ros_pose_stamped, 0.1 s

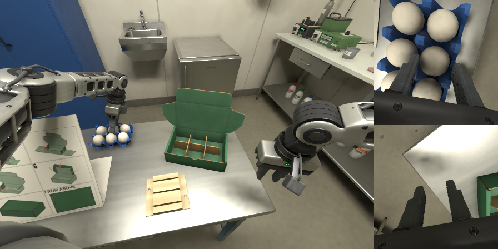R 363 -138 142, 4 0 -100, -8 100 0, 30. L 480 459 53, -32 20 -92, 89 40 -23, 47. Base. Head 16 45. Camera 118 22 529, 68 19 -71, 27 -96 0
right_pose: {position: {x: 0.3629, y: -0.1385, z: 0.1419}, orientation: {x: -0.039, y: 0.999, z: 0.001, w: 0.019}}
right_gripper: {position: 0.0302}
left_pose: {position: {x: 0.4800, y: 0.4593, z: 0.0535}, orientation: {x: -0.549, y: -0.813, z: 0.008, w: 0.194}}
left_gripper: {position: 0.0471}
base: {forward: 0.0000, left: 0.0000, turn_left: 0.000}
head: {pan: 0.275, tilt: 0.783}

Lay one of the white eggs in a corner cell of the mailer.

left_pose: {position: {x: 0.4785, y: 0.4609, z: 0.0505}, orientation: {x: -0.549, y: -0.813, z: 0.008, w: 0.194}}
